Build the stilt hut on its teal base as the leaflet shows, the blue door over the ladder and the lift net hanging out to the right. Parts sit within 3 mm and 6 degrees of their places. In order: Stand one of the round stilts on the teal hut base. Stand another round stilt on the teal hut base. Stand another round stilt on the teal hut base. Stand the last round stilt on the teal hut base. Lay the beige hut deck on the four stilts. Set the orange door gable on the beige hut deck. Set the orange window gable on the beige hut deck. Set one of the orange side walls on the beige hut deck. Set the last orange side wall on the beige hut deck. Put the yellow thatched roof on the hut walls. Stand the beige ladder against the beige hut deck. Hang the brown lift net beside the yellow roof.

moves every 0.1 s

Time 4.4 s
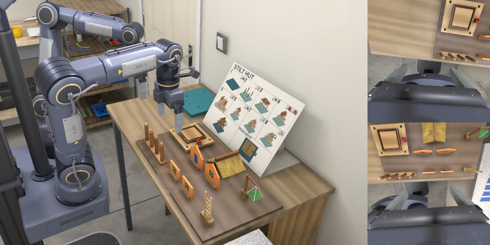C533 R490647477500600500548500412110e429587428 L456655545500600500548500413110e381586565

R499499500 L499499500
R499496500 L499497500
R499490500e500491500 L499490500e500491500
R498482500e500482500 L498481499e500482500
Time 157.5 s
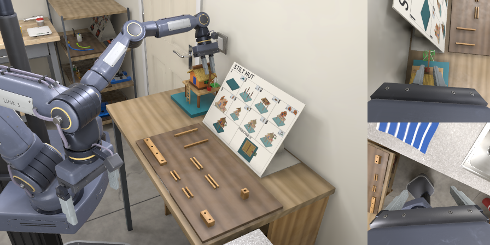C533 R453635379500600500445500417110e382574412 L532659603520590462411500454028e449611592

L476466486500500500540
L462472478500500500528e455462496
L453478473e447459491
L452481471
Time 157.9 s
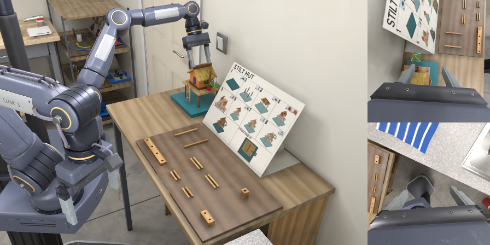C533 R453635379500600500445500417110e382574412 L518647595521590462411501454070e433597589

L455484473
L461486477
L471490483
L481493489
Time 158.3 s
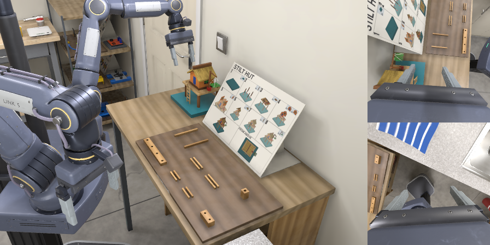C533 R453635379500600500445500417110e382574412 L502642585521590462411501454070e417584579

L491497495
L496498498
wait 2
L499500500
hold
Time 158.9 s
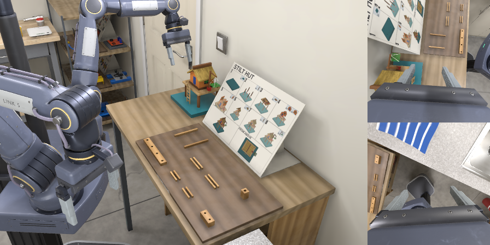C533 R453635379500600500445500417110e382574412 L500641584520590462411500454070e415582577

L499500501
L499500501
hold
hold
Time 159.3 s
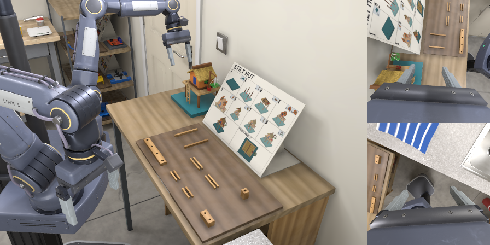C533 R453635379500600500445500417110e382574412 L500641584520590462411500454070e416582577

hold
hold
hold
hold
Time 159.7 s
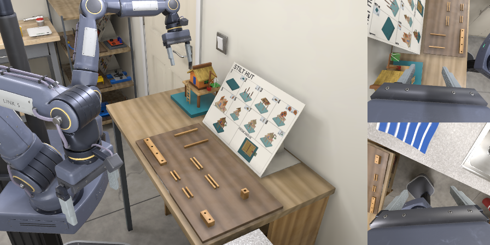C533 R453635379500600500445500417110e382574412 L500641584520590462411500454070e416582577

hold
hold
hold
hold
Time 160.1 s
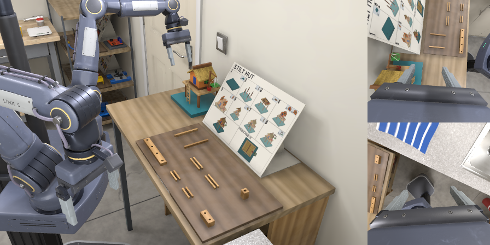C533 R453635379500600500445500417110e382574412 L500641584520590462411500454070e416582577

done
